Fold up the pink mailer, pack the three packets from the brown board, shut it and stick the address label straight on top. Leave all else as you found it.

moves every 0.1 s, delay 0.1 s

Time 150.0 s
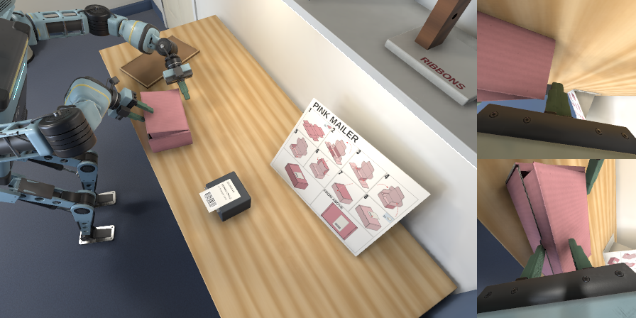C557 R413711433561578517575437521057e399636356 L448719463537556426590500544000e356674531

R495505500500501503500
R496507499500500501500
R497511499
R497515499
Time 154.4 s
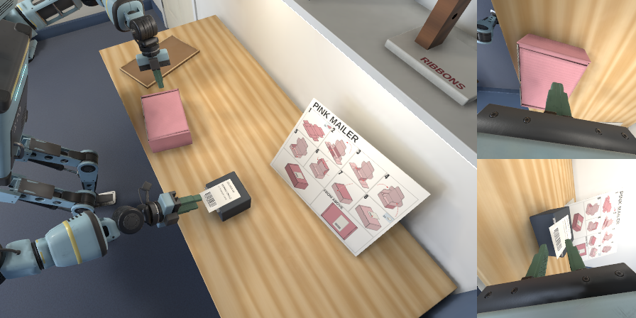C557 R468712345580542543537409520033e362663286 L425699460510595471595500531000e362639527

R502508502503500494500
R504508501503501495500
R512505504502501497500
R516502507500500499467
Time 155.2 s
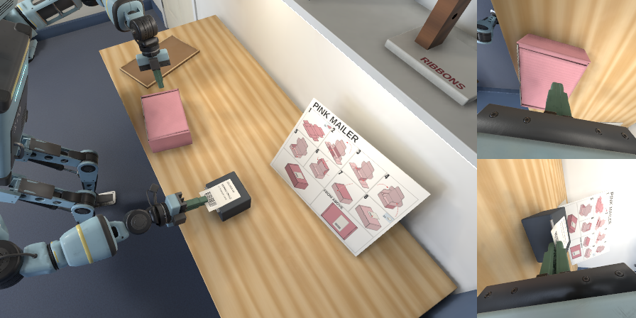C557 R474712347583533544529406515000e363672289 L424699460510595471595500531000e362639527

R498484498e497488495
R497471503
R492461516
R489459528499503501500
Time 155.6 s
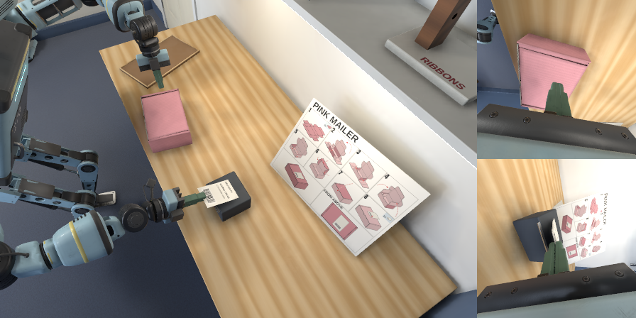C557 R471699351583534544530406516000e362666287 L425699460510595471595500531000e362639527

R488474532499512503500
R488488532500520505500
R489494529501521504500
R490495528501517502500e523512522
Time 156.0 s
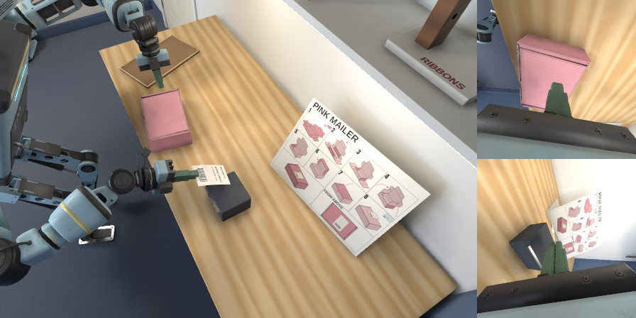C557 R466693364590539521538408507000e368671292 L425699460510595471595500531000e362639527

R490496527500514502500e525505524
R490496527500513503500e528495526
R488497531500515504500e534482531
R485496540500520504500e545474550
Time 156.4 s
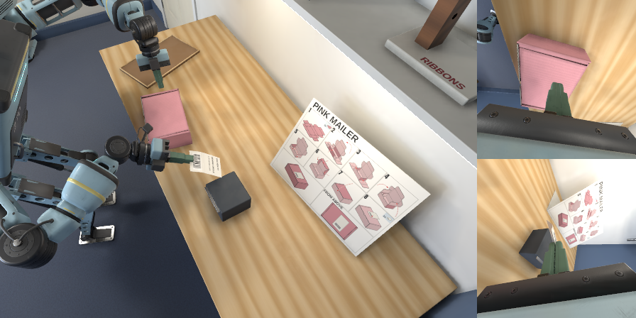C557 R462692375590542505542409500000e380669303 L425699460510595471595500531000e362639527

R480494549500525505500e550473570
R477495552499527506500e545471583
R474496552499526506500e535466590
R466499551499508499500e519464567
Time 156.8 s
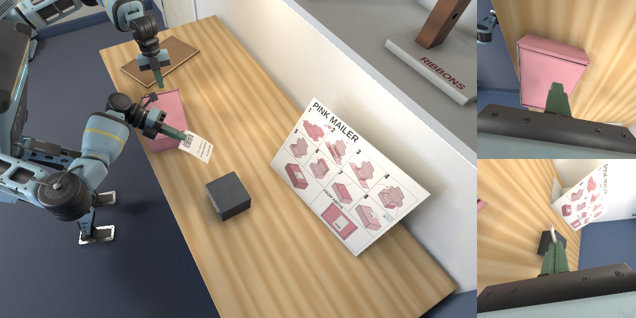C557 R453690396583548472546413484000e398657336 L425699460510595471595500531000e362639527

R459504550499486492500e506462538
R456509544499474489500e501467520
R456511539500471489500e499470521
R465512530499475490500e499477517
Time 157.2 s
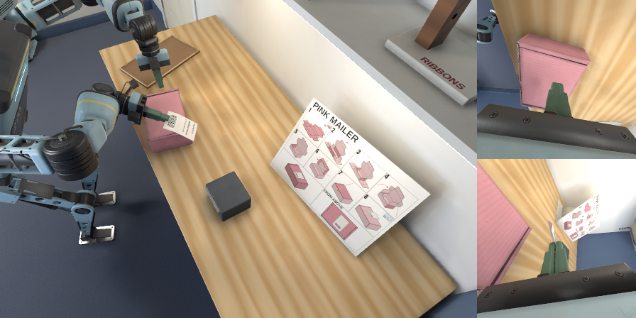C557 R435693415594535498535406497000e400642348 L424699460509595471595500531000e362639527

R475507524499479491500e497474520
R478509521499481493500e491458537
R477509526500486495500e488462552
R474510537500492497500e491490555
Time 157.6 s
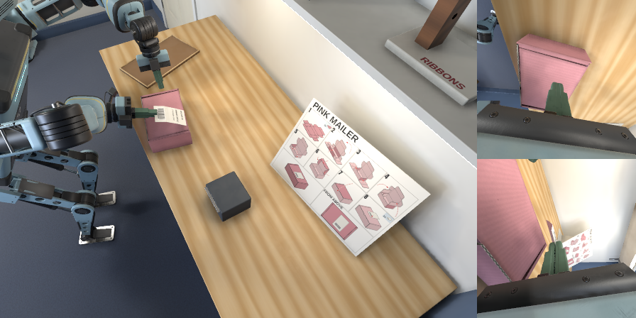C557 R423696428594523526522403505000e397628364 L424699460510595471595500531000e362639527

R479512532499496499500
R490506515
hold
hold
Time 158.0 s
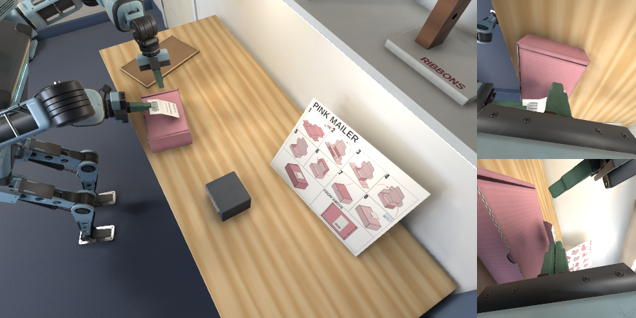C557 R419699434594522527521403507000e396631374 L425699460510595471595500531000e362639527

R503508500 L504504484500501500500
R505516501500501500500 L509509468500502500500
R503520500e501511510 L511512461500503500500
R499519499e498508515 L510513463500502500500
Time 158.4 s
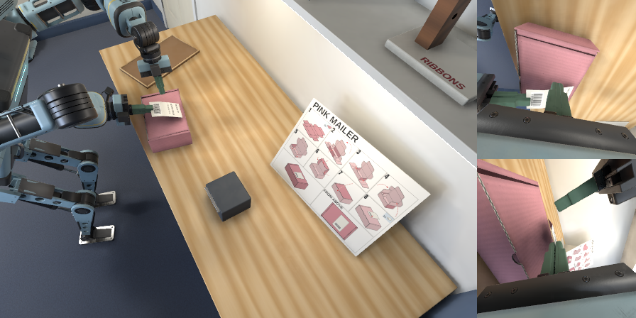C557 R421705434594522527521403506000e396634376 L428703447509595471596500528000e367641518

R494517499e498507514 L508518467500501500500
R493515498e498507512 L506524472
R496509498e498504508 L504521483
L501516494
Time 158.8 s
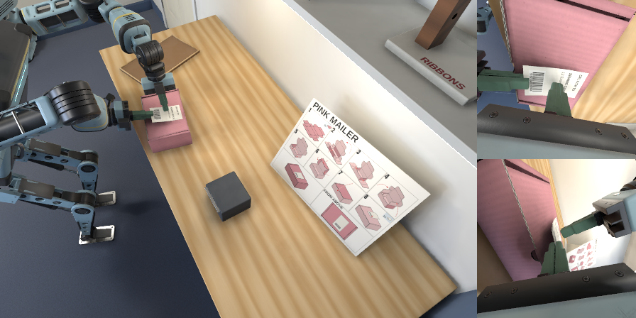C557 R418710434594522527521402506000e395637381 L430711437508595471596500528000e372646508

R500499500 L501509500500500499500
L500510500
hold
R500498501501500499514
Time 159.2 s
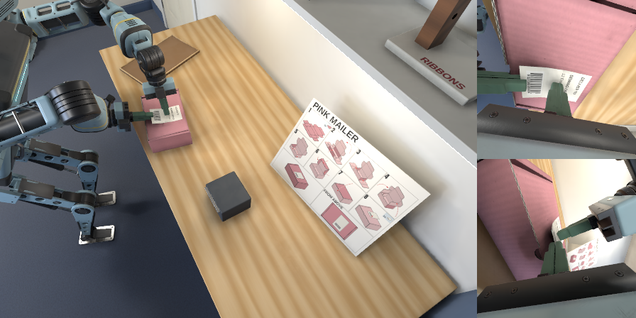C557 R418711434594523527522403507000e395637381 L430712437509595471596500528000e372647508

R500496501501500499500
R499497500
R498497499 L500506500
R497495499
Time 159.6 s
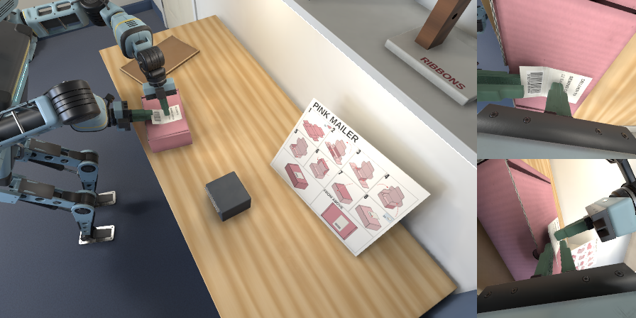C557 R418709434594522527521402506014e395636381 L430713437509595471596500528000e372647508

R490495496
R483495493500501502536 L500505500
R487491487498505509500 L499500500
R497486480496510517500 L498495499500500501540
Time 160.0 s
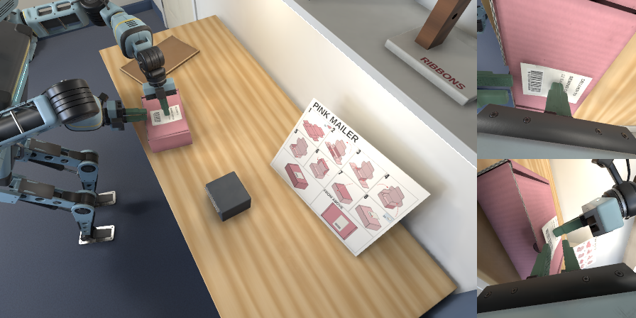C557 R412705430593531522530405507044e395634379 L430713437508595471596500528000e372647508

R503483471496511522500 L495494499500500500540
R505483465496509523500e497466444 L494497498500500500537
R507484459497507522500e496477431 L495503499
R509485456498506521500e494491422 L498506499
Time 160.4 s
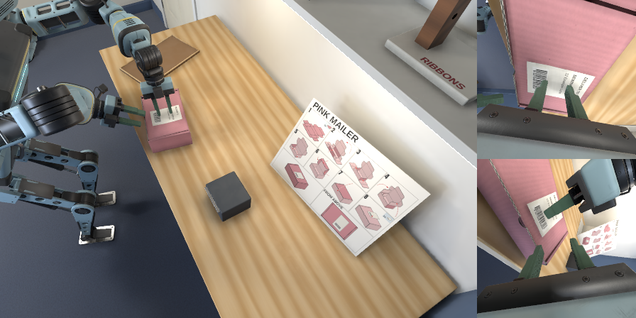C557 R414698414579560508560420506050e394621355 L428712437508595471596500528042e372645509

R510487453498505520500e490504419 L499509500
R510485453498504519500e483505424 L500506500
R510486453499504519500e479512432 L499501500
R510487456499504518500 L499495499500500501540
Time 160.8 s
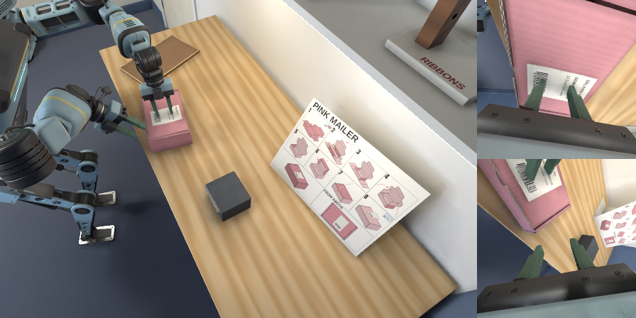C557 R418692394559581503581441502050e388624322 L428713437509595471596500528042e372646509

R507492472499503511500 L499494499
R502496491 L498497500
L498503501
R500500501500500500500 L500506500
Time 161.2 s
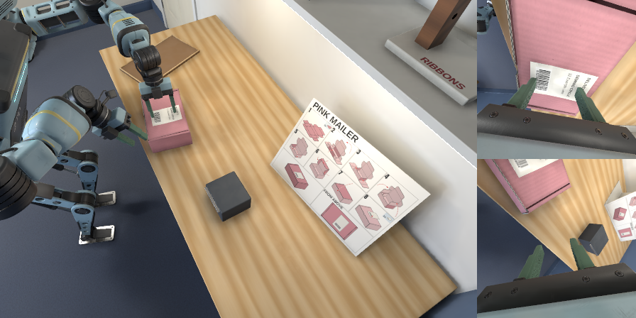C557 R419691389553585501585447501050e384625314 L427712437508595471596500528082e372645509

L500508500
L500508500
hold
R501501500 L499503501
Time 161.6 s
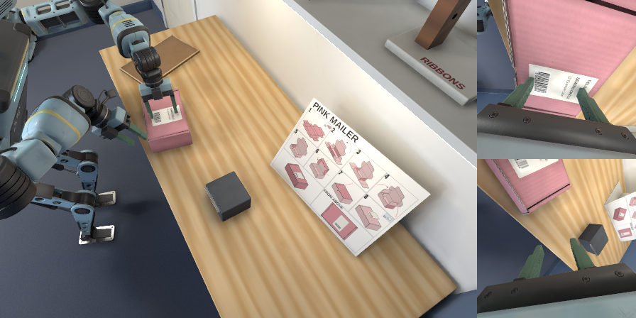C557 R419691389553585501585447501050e384625314 L427713437509595471596499528082e372646509

L495487507
L490469517
L482464529e482476530
L474473537
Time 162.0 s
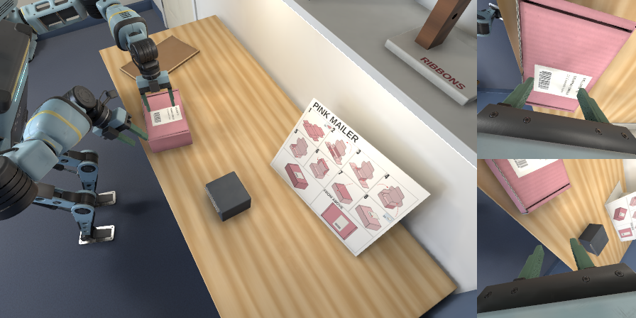C557 R419691389553585501585447501050e384625314 L423703443509595471596500528082e368640517

L471481541
L470483542
L470483543
L470483543
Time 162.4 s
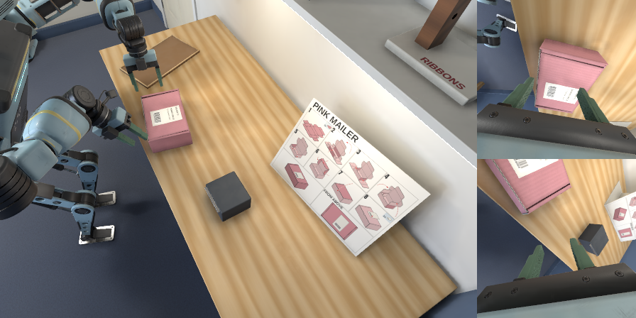C557 R419691389553585501585447501050e384625314 L409694464509595471596500528082e354636535

L470483542e461495535
L471484539e463495529
L482490525
L493497509
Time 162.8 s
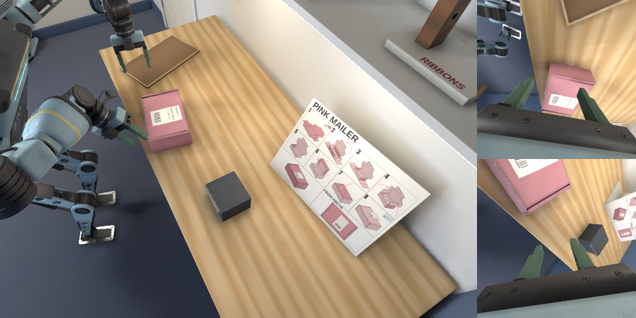C557 R419691389553585501585447501050e384625314 L400689477509595471596500528082e340634547

hold
hold
L511509479500500500460
L521518459500500500460
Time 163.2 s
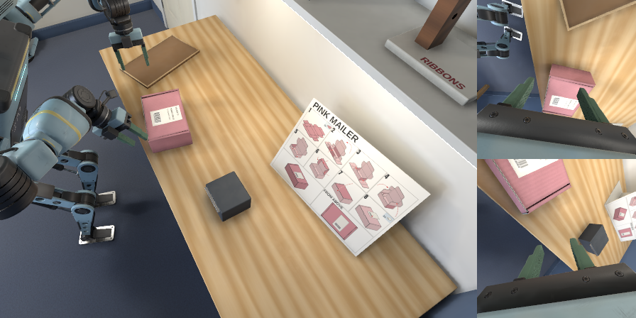C557 R419691389553585501585447501050e384625314 L402691471508595471596500528072e343635545

L525522448500500500460e543502462
L525522448500500499460e538503462
L524522450500500499462e537507458
L524523451e534511457
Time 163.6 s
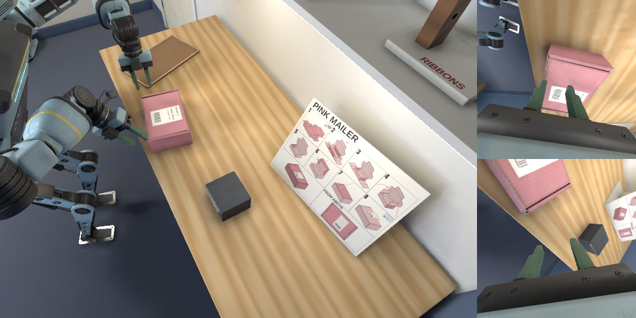C557 R419691389553585501585447501050e384625314 L412700452508595471596500528021e360636528

L523528452e531513455
L520531457
L512526474
L505516492
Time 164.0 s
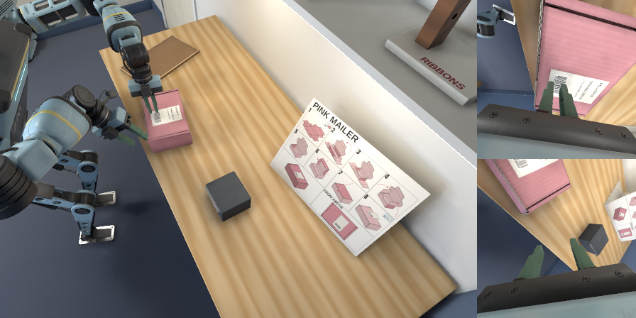C557 R419691389553585501585447501050e384625314 L419711435508596471596501528012e370643512

L502510501
L500508501
L500507500
L499503502
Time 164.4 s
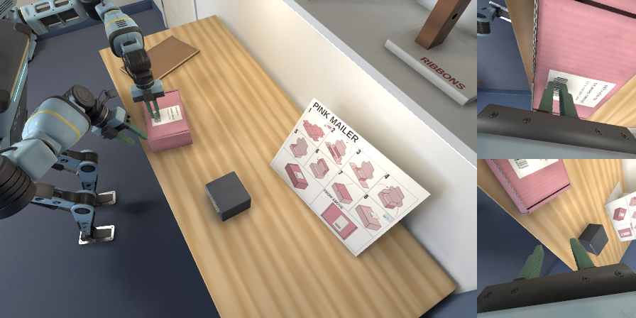C557 R419691389553585501585447501050e384625314 L419713435509595471596499528012e370644512

L497487508
L493469517500500501540
L487464529500500500540
L481473539500500500540
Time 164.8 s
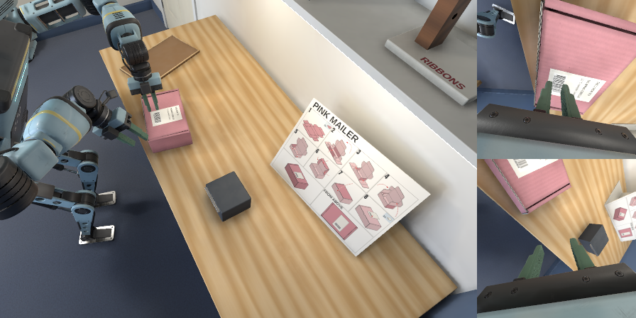C557 R419691389553585501585447501050e384625314 L417703442509595471596500528032e366639519

L479480543500500500528e472489539
L479482544e469490538
L478483544500500501500e467494537
L478483545e466496534
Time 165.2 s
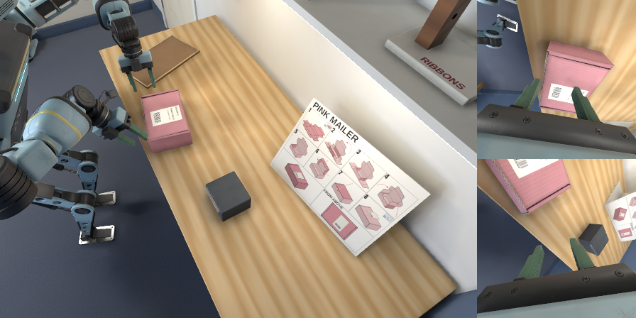C557 R419691389553585501585447501050e384625314 L406694463509595471596500528060e353635536

L478483545e464497532
L479484541e465499528
L487489525e478499516
L496497509
